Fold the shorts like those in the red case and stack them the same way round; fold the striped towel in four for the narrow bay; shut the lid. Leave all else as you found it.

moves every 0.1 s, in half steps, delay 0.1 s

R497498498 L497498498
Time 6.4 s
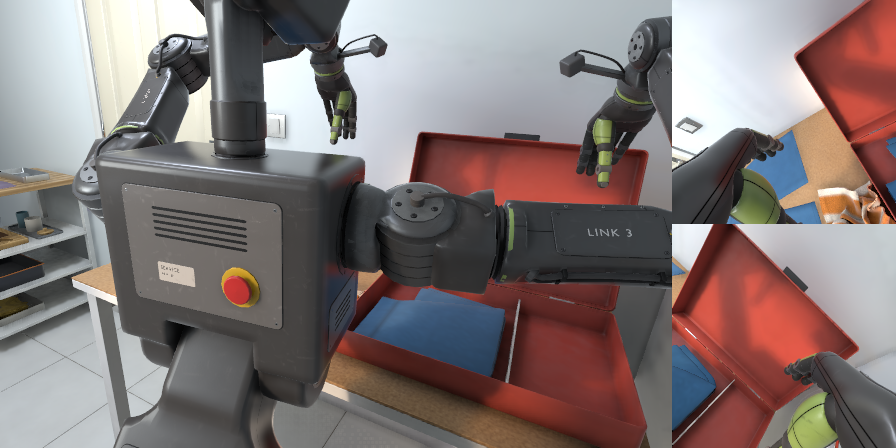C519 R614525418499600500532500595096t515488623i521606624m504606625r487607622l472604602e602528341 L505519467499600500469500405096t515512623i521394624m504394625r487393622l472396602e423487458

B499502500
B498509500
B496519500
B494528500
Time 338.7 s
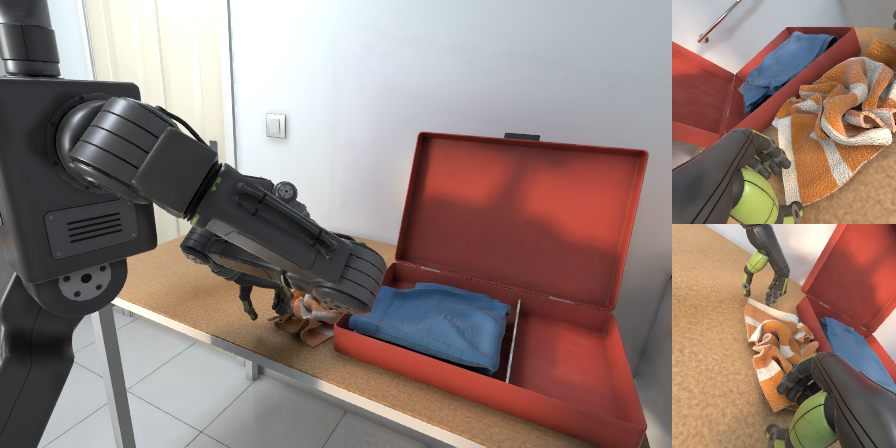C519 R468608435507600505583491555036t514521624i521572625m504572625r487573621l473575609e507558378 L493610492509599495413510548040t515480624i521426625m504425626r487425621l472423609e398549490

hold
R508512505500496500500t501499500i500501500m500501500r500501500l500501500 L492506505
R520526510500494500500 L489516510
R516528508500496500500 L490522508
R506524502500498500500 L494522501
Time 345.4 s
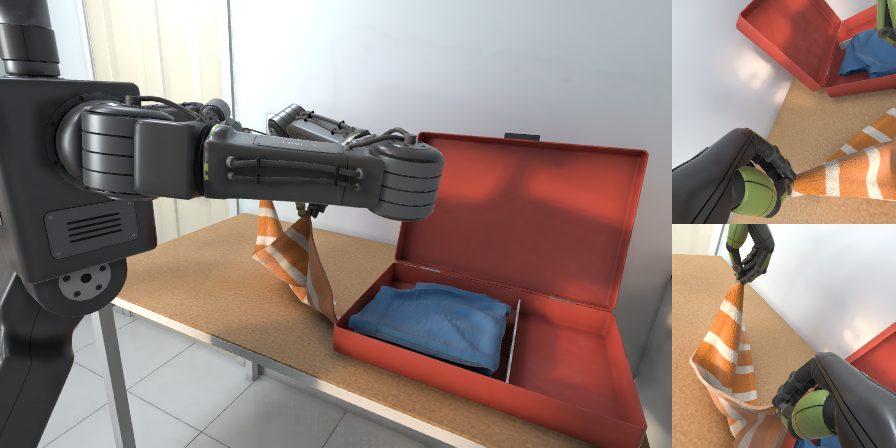C519 R487558459500600501525499597000t514548621i521554625m503557625r487550622l472553609e522519370 L451558515505600502404506471000t516452620i522445625m504443625r487449621l473447609e349519511

R526460544500478500500 L455458533498472503500
R529460547500478500500 L458460532499472502500
R528462552500478500500 L461462534499472502500
R529462555500478500500 L462462540499472502500
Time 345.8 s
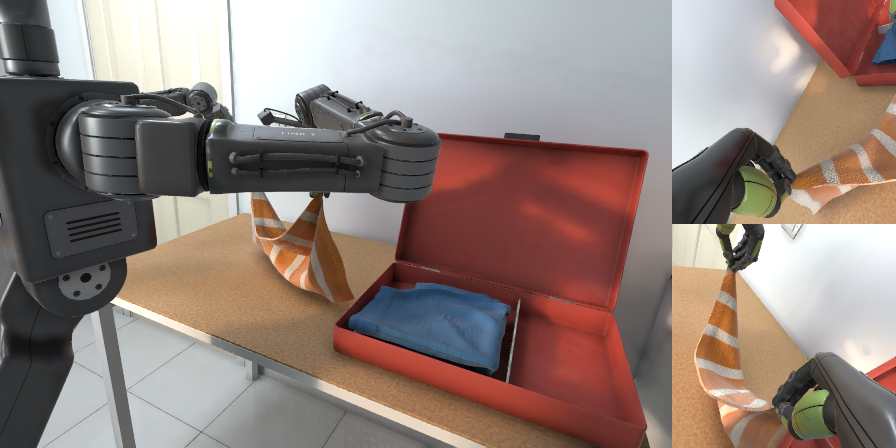C519 R493550469500600500509500600000t514548621i521554625m503557625r487550622l472553609e521515376 L441550523503600501412504452000t516452620i522445625m504443625r487449621l473447609e342515510

R529464557500478500500 L464462541499472502500
R529466557501478498500 L465464542498472503500
R530468560501478498500 L470468542499474504500e498480499
R532470561501480498500 L474470543501474503500e503478499
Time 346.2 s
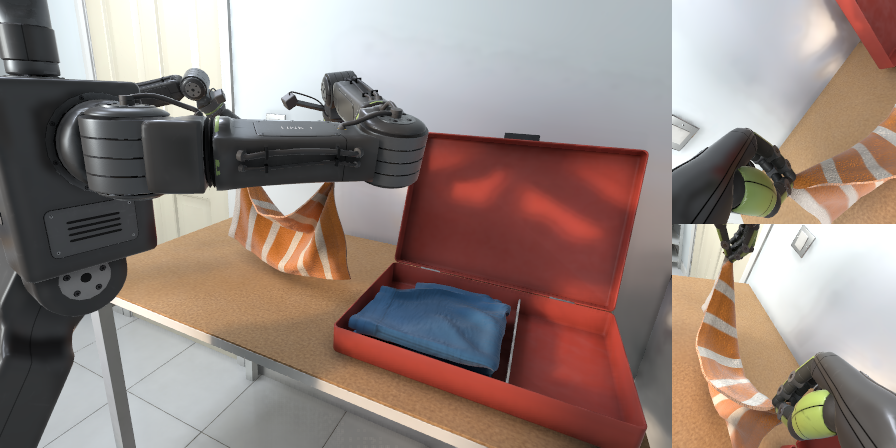C519 R499542482499600500492500600000t514548621i521554625m503557625r487550622l472553609e519512387 L433542532502600500425502434000t516452620i522446625m504443625r487449621l473447609e339512510

R532474564501480498500 L479472543499472502500
R532476561500482500500 L481476540499474502500
R525478552501484498500 L488480533500480500500
R518488535501488498500 L493486522502486501500
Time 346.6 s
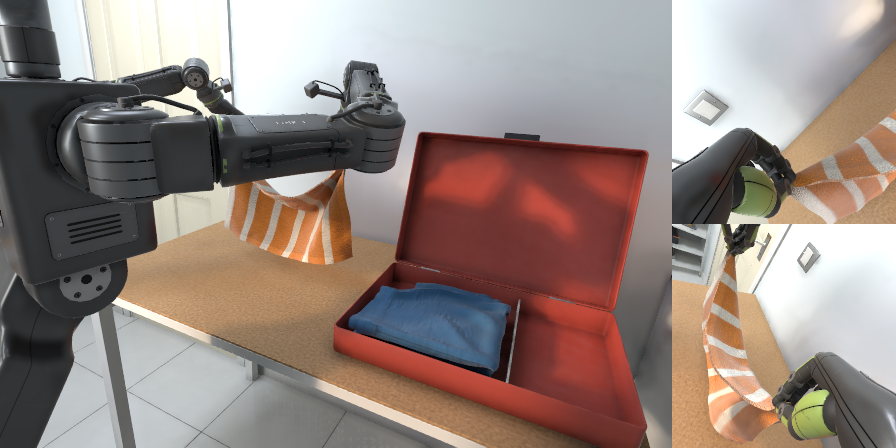C519 R506537496499600500477500597000t514548621i521554625m503557625r487550622l472553609e513510401 L428537542500600500439500421000t516452620i522446625m504443625r487449621l473447609e340508510

R509494515 L497492508502492501500
R504496501
hold
hold
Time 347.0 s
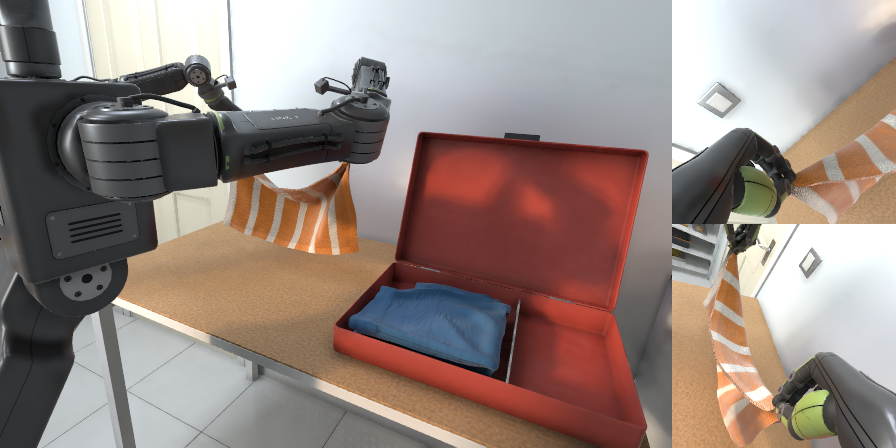C519 R509535502500600500472500596000t514548621i521554625m503557625r487550622l472553609e509509408 L428535545500600500445500417000t516451620i522446625m504443625r487449621l473447609e341508510

L499498497
hold
L501498498
R502500494
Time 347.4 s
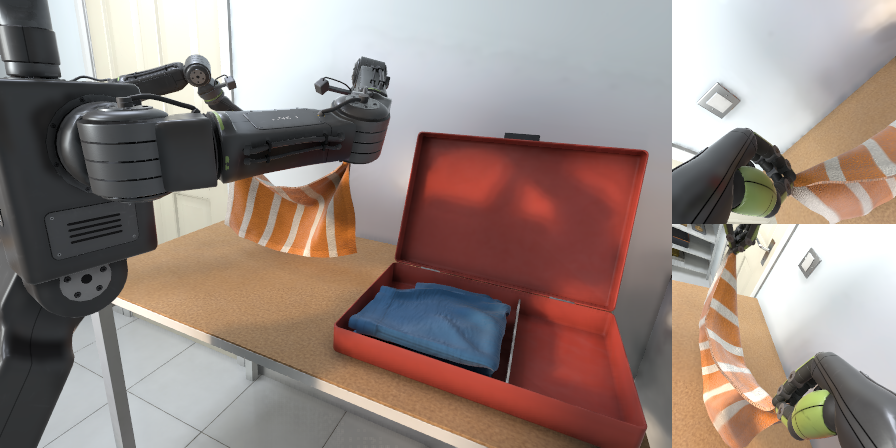C519 R509535501500600500472500596000t514548621i521554625m503557625r487550622l472553609e509509408 L428535545500600500445500417000t516451620i522446625m504443625r487449621l473447609e341508510

hold
L501498496
hold
hold
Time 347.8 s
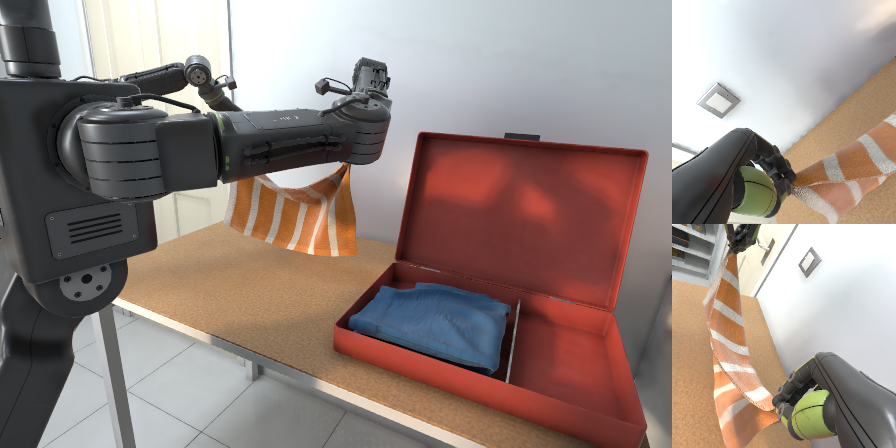C519 R509536501500600500472500596000t514548621i521554625m503557625r487550622l472553609e509509407 L428535545500600500445500417000t516451620i522446625m504443625r487449621l473447609e341508510

hold
hold
hold
hold
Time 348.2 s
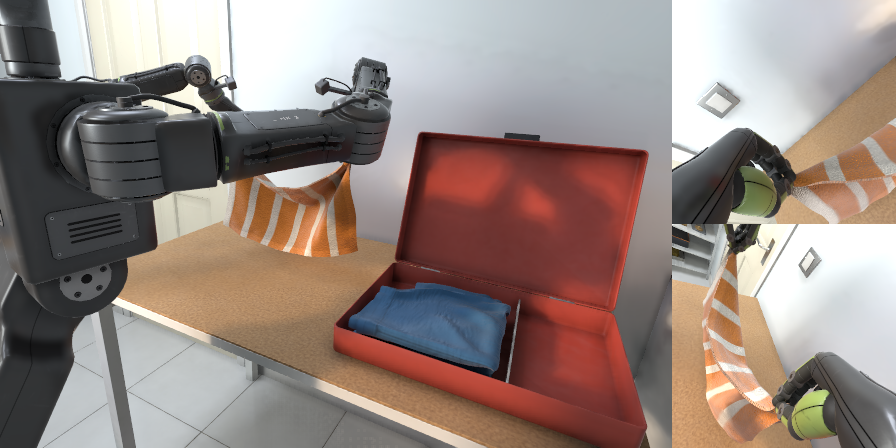C519 R509536501500600500472500596000t514548621i521554625m503557625r487550622l472553609e509509407 L428535545500600500445500417000t516451620i522446625m504443625r487449621l473447609e341508510

hold
L497498501500498500500
R504500498 L495500504500496500500
R507504500 L490504508500494500500
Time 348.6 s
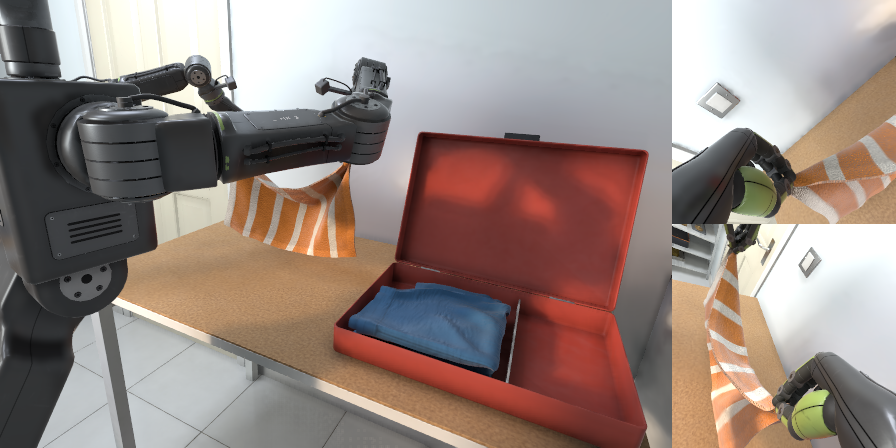C519 R509536501500600500472500596000t514548621i521554625m503557625r487550622l472553609e509509407 L428535546500600500445500416000t516451620i522446625m504443625r487449621l473447609e341508510

R507506500 L487504513500494500500
R510506499 L486504515500492500500
R510504499 L488504511500492500500
R508504498 L490504508500494500500
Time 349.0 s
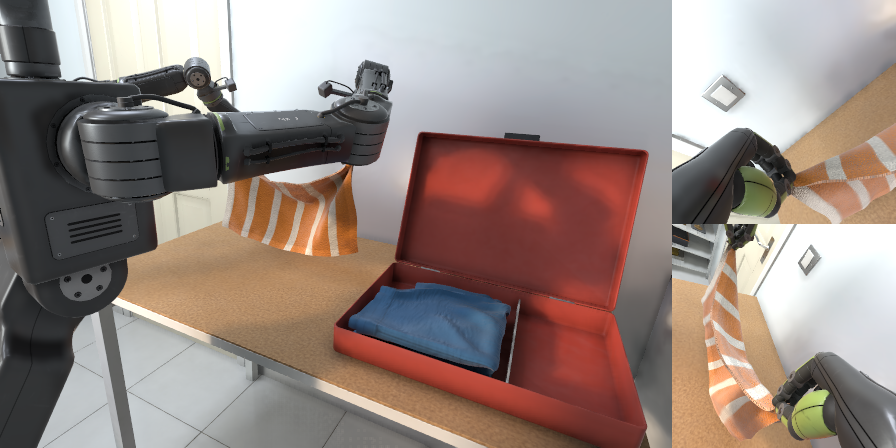C519 R511537502500600500472500596000t514548621i521554625m503557625r487550622l472553609e509509408 L425537549500600500449500414000t516451620i522446625m504443625r487449621l473447609e340508510

L492502505
R502500497 L496498499500498500500
hold
L499496497
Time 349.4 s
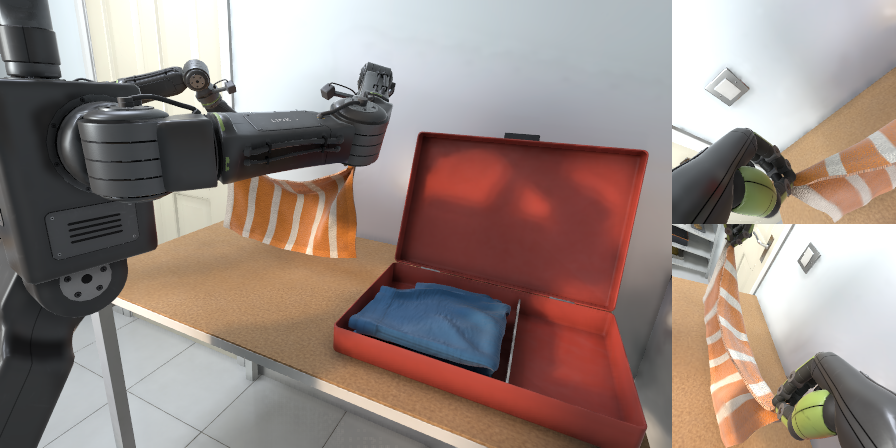C519 R512538502500600500472500596000t514548621i521554625m503557625r487550622l472553609e508510409 L423538550500600500452500412000t516451620i522446625m504443625r487449621l473447609e339509510

hold
hold
hold
L501496496
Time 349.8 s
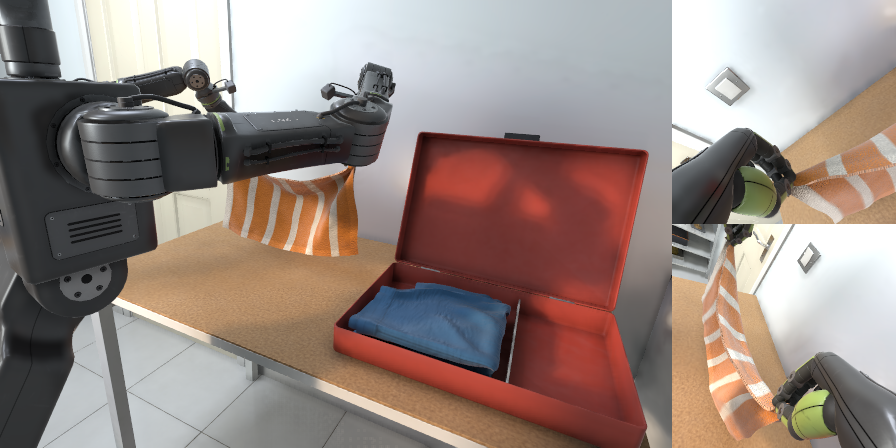C519 R512538502500600500472500596000t514548621i521554625m503557625r487550622l472553609e508510409 L423538550500600500452500412000t516451620i522446625m504443625r487449621l473447609e339509510

R501496496
hold
hold
R499498494
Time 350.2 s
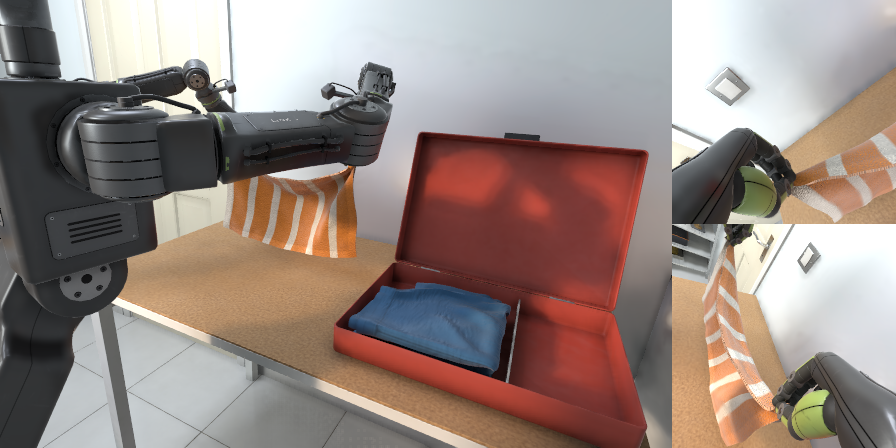C519 R512538502500600500472500596000t514548621i521554625m503557625r487550622l472553609e508510409 L423538550500600500452500412000t516451620i522446625m504443625r487449621l473447609e339509510

hold
hold
hold
hold
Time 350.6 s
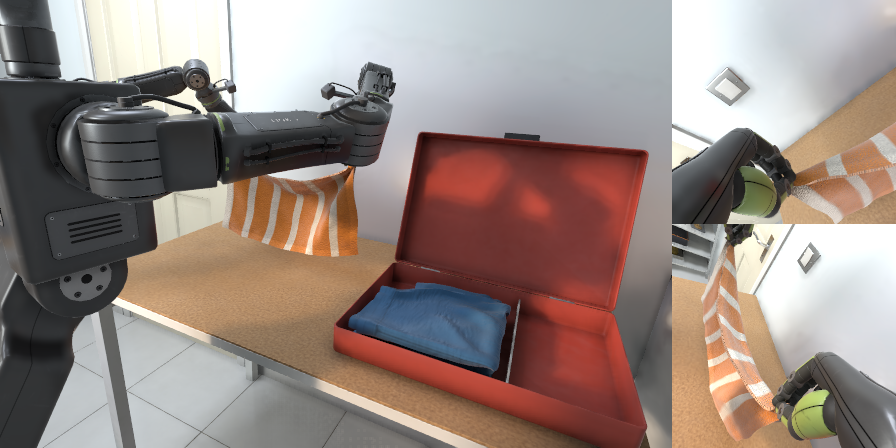C519 R512538502500600500472500596000t514548621i521554625m503557625r487550622l472553609e508510408 L424538550500600500452500412000t516451620i522446625m504443625r487449621l473447609e339509510

hold
hold
hold
hold
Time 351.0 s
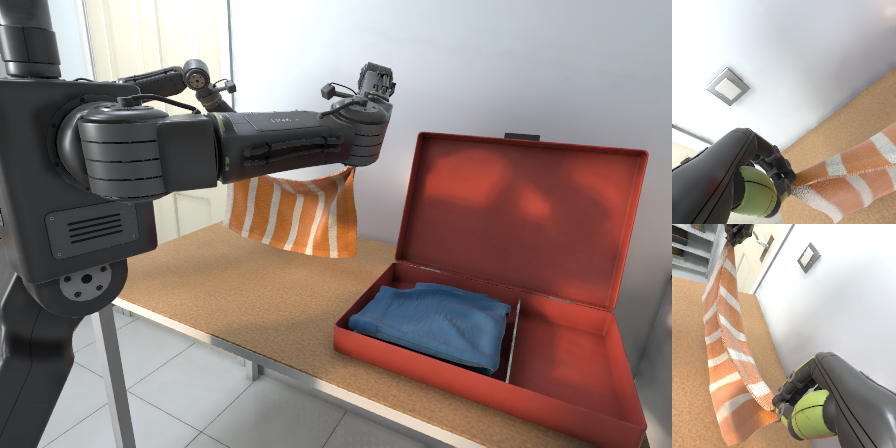C519 R512538502500600500472500596000t514548621i521554625m503557625r487550622l472553609e508510408 L424538550500600500452500412000t516451620i522446625m504443625r487449621l473447609e339509510

hold
hold
hold
hold
